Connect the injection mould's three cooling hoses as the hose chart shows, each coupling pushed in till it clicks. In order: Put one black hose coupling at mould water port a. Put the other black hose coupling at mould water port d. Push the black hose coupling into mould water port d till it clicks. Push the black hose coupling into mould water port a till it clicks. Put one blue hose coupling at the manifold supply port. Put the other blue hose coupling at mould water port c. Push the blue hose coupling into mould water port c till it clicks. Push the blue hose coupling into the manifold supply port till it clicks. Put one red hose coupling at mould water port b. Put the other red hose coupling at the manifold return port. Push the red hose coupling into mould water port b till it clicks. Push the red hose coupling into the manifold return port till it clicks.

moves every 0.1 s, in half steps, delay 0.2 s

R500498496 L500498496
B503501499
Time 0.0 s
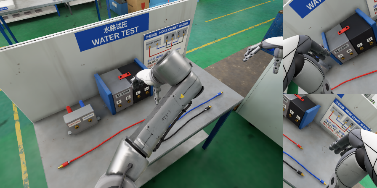C548 R627610391500600500437500578104t509490633i525612635m507613635r489613631e700619341 L506622362500600500563500422104t509510633i525388635m506387635r489387631e484606268

B511502496
B522505493
B533507490
B541508487
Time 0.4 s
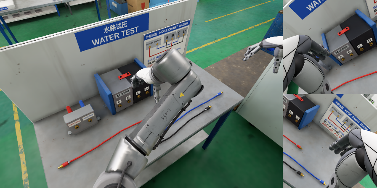C548 R626610393500600500438500578104t509490633i525612635m507613635r489613631e697620343 L505621365499600500562500422104t509510633i525388635m506387635r489387631e481606272

B546509485
B550511483
B550511483
B548510484
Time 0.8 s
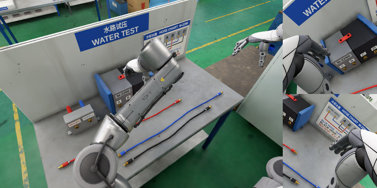C548 R617611406500600500441500581104t509490633i525612635m507613635r489613631e687620352 L495622384500600500558500419104t509510633i525388635m506387635r489387631e468606290

B544509486
B537507488
B527505491
B516504495
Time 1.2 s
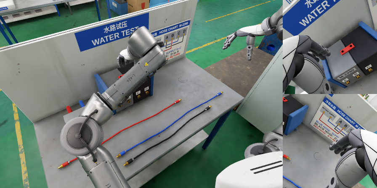C548 R609611418500600500445501584104t509490633i525612635m507613635r489613631e678619360 L487622401500600500555500416104t509510633i525388635m506387635r489387631e456606308

hold
hold
hold
hold
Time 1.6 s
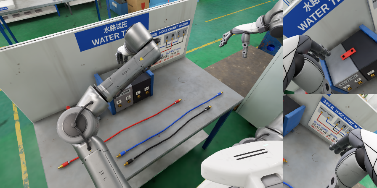C548 R608610419500600500446500584104t509490633i525612635m507613635r489613631e676619361 L486621403500600500554500416104t509510633i525388635m506387635r489387631e453605312

hold
hold
hold
hold
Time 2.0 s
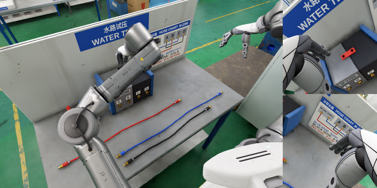C548 R608611420500600499446500584104t509490633i525612635m507613635r489613631e676619362 L485622404500600500554500416104t509510633i525388635m507387635r489387631e453606312

hold
hold
R498496498 L498498498
R498486496e498490506 L498486496e504490504
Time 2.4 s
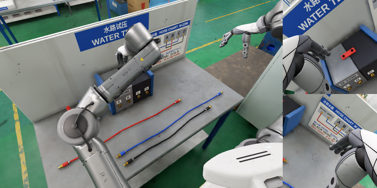C548 R608610419500600500446500584104t509490633i525612635m507613635r489613631e676619362 L485622404500600500554500416104t509510633i525388635m506387635r489387631e453606312

R500470496e500472502 L500470496e502472504
R500454494e498460504 L500454494e504458504
R500446494e490464516 L500446494e506456504
R500446496e488468522 L500446496e508456504
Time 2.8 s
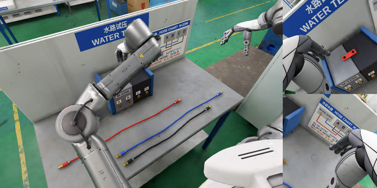C548 R608605420500600500446500584104t509490633i525612635m507613635r489613631e676614362 L485616404500600500554500416104t509510633i525388635m506387635r489387631e453600312

R498452498e492464514 L500452498e506458504
R498458498e498460504 L498460498e502460504
R498468496e510452484 L498470496e498466504
L500486494
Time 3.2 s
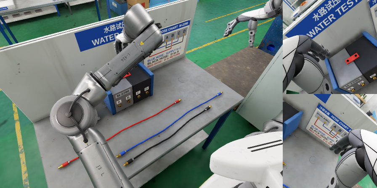C548 R608594420500600500446500584104t509490633i525612635m507613635r489613631e674605364 L485605404500600500554500416104t509510633i525388635m507387635r489387631e454590312

hold
hold
hold
hold
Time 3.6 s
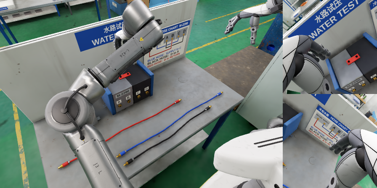C548 R608593419500600500446500584104t509490633i525612635m507613635r489613631e676601362 L485604403500600500554500416104t509510633i525388635m506387635r489387631e453588312

hold
Lr500502500
Lr499521500
Li501500500r499555485
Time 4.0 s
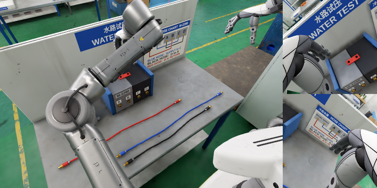C548 R608592420500600500446500584104t509490633i525612635m507613635r489613631e676601362 L485604404500600500554500416104t509510633i525388635m506387635r489387631e453588312

Lr500561458
R500498496 Lr501540445
Lr502513460
hold
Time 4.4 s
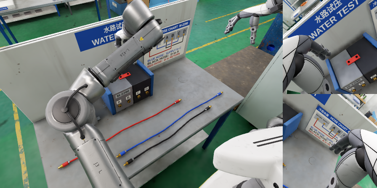C548 R608593420500600500446500584104t509490633i525612635m507613635r489613631e676601362 L485604404500600500554500416104t509510633i526388635m507387635r488455589e453588312

Lr500500495
Lr500500498
Rr500498500
Rr499479500
Ri501500500r499445485
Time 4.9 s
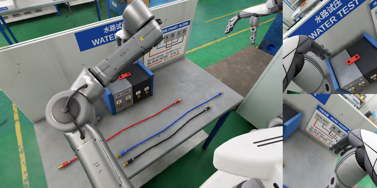C548 R608592420500600500446500584104t509490633i525612635m507613635r489613631e676601362 L485604404500600500554500416104t509510633i526388635m506387635r489457571e453588312

Rr500439458
Rr501460445
Rr502487460
hold
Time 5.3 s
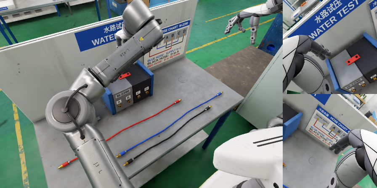C548 R608592420500600500446500584104t509490633i526612635m507613635r488545589e676601362 L485604404500600500554500416104t509510633i526388635m506387635r489457571e453588312

Rr501500495
R498498498t501504501i500498501m500498500r500500498 Lt501496501i500502501m500502500
R488504502506498496500t501507501i500494501m500495500 L500504492506504502500t501493501i500506501m500505500
R472510508512496492500t501509500i500491500m500492500 L500514488512510506500t501491500i500509500m500508500
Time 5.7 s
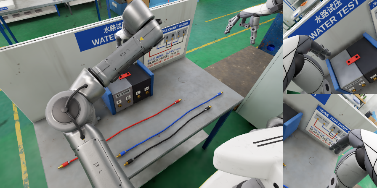C548 R608592420500600500446500584104t509491633i526612635m507612635r490543572e676602362 L485604404500600500554500416104t509509633i526388635m506388635r489457571e453588312

R450522518520492488500t502510500i500493499m500490500 L498528480520518510500t502491500i500508499m500510500
R434534526530488486500t502510500i500495498m500490500 L498544472528524514500t502490500m500510500
R422546532540484484500t502510500i500495499m500490500 L500556466534530518500t502490500i500505499m500511500
R418554534548480484500t502510500i500493500m500490500 L502562460538536518500t502490500i500507500m500511500
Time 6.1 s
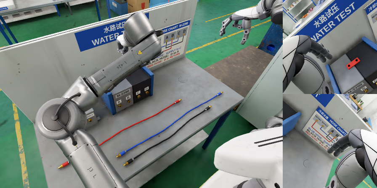C548 R599597425508599515441493580080t511504634i526600635m506600635r489543571e672605368 L485610401493599515543517411081t511497634i526400635m506400635r489457571e443594307

R420556532554476488500t502510500i500491500m500489500 L502564456538540518500t502490500i500510500m500511500
R426560528554474490500t502510500i500490500m500489500 L502564456536542516500t502490500i500510500m500510500
R432560524552470492500t502509500i500489500m500489500 L502564456532544514500t502490500i500510500m500510500
R436560522552464494500t501509500i500489500m500489500e510556506 L500562456530544514500t501491500i500510500m500510500e444594424
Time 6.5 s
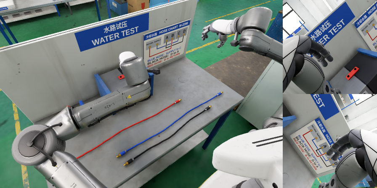C548 R582609434512585551427472563055t513517634i526590635m506587635r489543571e671612372 L486623394488588545512546412055t513483634i526411635m506414635r489457571e426611294

R440558520550460494500t501508500i500489500m500495500 L498560456528544514500t501492500i500511500e448588418
R444558518546458494500t500502500i500495500m500495500 L496558456524544514500t500498500i500510500m500505500
R450556518544456494500t500502500i500495500m500496500 L496556456520546512500t500498500i500504500m500504500
R456556516542456494500t500502500i500498500m500498500 L494554456518546512500t500497500i500501500
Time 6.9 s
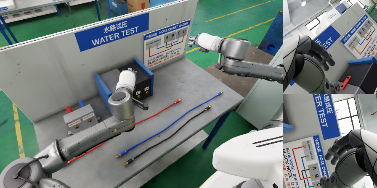C548 R568621440497561579413460527034t515526634i526577635m506577635r489543571e673626373 L486635385496576565479563425034t515474634i526424635m506424635r489457571e415630277

R462556514540454494500t501519495i499491498m500492497r500501498 L494552456516546514500t502481495i499508498m500509497r500500498
R464556514536450492500t500501500i500498500m500499500r500501500 L494550456512548514500t500499500i500502500m501500500r500499500
R470554514532448488500t500507499i500496500m500496499r500500499 L492548458510548514500m500498501r500500501
R476552510530448486500t498492502i501503501m500503501r500500501 L492548458508548514500
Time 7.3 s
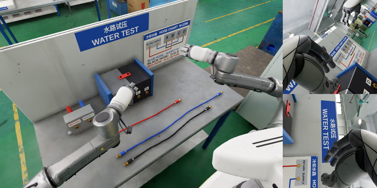C548 R558632444470537588409463484018t516536632i525570634m506570634r489544570e674643372 L486646376512568572449566445017t516464632i525430634m507431634r489457570e411640260

R484552506524448482500 L492546458504546514500
R492550504518448478500r500500501e486400514 L494544458502546516500i500499500
R506546500514450472500i500501500e474406520 L494540458500546518500
R516550494510452464500e468432524 L494538460496544520500
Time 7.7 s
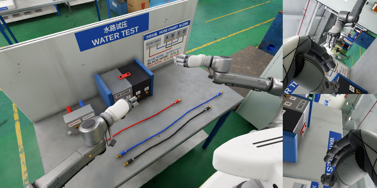C548 R552643445441526577419481445028t515529634i526573635m506573635r489544571e674632373 L486656367528567568427561470029t515472634i526427635m506427635r489457572e409634251

R526554488506454458500 L494536462494544522500
R532554484502456454500 L496536462494544522500
R538552480500458452500 L496536462492542524500
R542550476500460450500 L496534464490542526500
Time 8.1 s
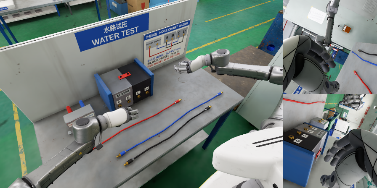C548 R555655442428541556441506420029t515528634i526573635m506573635r489544571e668622377 L486665358538574556412548496029t515472634i526427635m506427635r489457572e411621254

R546548474498462450500 L496532466488542526500
R550546472498462448500 L498532466488542526500
R554544468498462448500 L500532466488542528500
R556542466496464448500 L498532466488542530500
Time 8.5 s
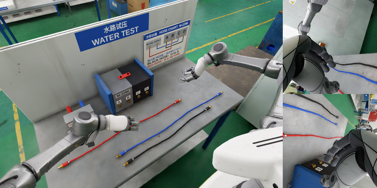C548 R565668436433565535472522407029t515528634i526573635m506573635r489544571e662619382 L486674350538584539408532521029t515472634i526427635m506427635r489457572e413613263

R558542462496464448500 L498532468486542530500
R562542460496464448500 L500532468486542532500
R564540458496464448500 L502532468486542532500
R566538456496462450500e472488516 L502532468484542532500
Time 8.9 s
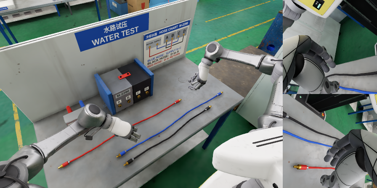C548 R578679427454587519508525403029t515528634i526573635m506573635r489544571e657618385 L485682341528594520414516548029t515472634i526427635m506427635r489457572e418607275

R570540454496462450500e472488516 L500532466484544534500
R570538454494462450500 L502530468486544532500
R564534456494466454500 L502528470486538530500
R554528462496472462500 L502526474488532526500
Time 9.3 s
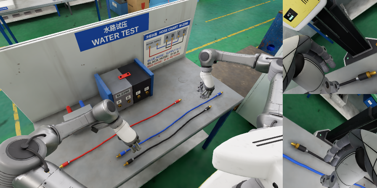C548 R594689417484598507543514411029t515528634i526573635m506573635r489544571e653616387 L485689334509599504431504572029t515472634i526427635m506427635r489457572e426601289

R540520470496480472500 L500518482492524518500
R526512480498486482500 L500510488494516512500
R512504488498494490500 L500504492
L500500496500502502500
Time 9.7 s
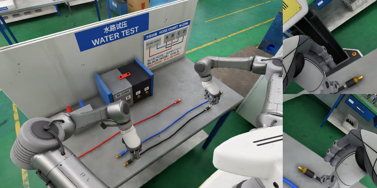C548 R604694412504600504559501419029t515528634i526573635m506573635r489544571e652617388 L485694329495600496445501584029t515472634i526427635m506427635r489457572e433599298

R500498496500500498500
hold
hold
hold
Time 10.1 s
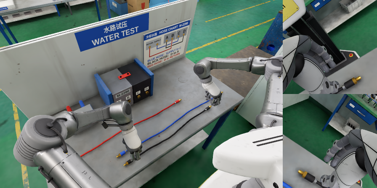C548 R605694411506600504559500419029t515528634i526573635m506573635r489544571e652617389 L485694329494600496446500584029t515472634i526427635m506427635r489457572e433599298

R498496496 L500498496
L500498494
R500496496
R500496496
hold
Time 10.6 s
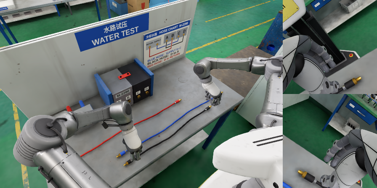C548 R605694411506600504559500419029t515528634i526573635m506573635r489544571e652617389 L485694329494600496446500584029t515472634i526427635m506427635r489457572e433599298

hold
R502514500 L496514496
R504532502500502500500 L494534496500498500500
R508552506500504500500 L492554496500496500500
R510562508502506500500 L490564496500496500500
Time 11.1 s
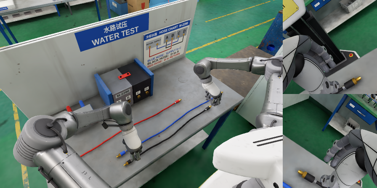C548 R605696411506600504559500419029t515528634i526573635m506573635r489544571e651618389 L484696329494600496446500584029t515472634i526427635m506427635r489457572e433601299

R508558506 L490560494500496500500e500536514
R506548502500502502500 L494550494e502530514
R504538500500502502500 L498540496
R502530498 L498530498
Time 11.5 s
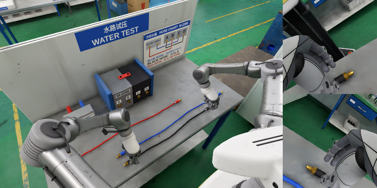C548 R607709413506600504556500417029t515528634i526573635m506573635r489544571e650624391 L482709328494600495443501582029t515472634i526427635m506427635r489457572e432609302

R500522496 L498524496
R498514498 L500516496
R498506498
hold
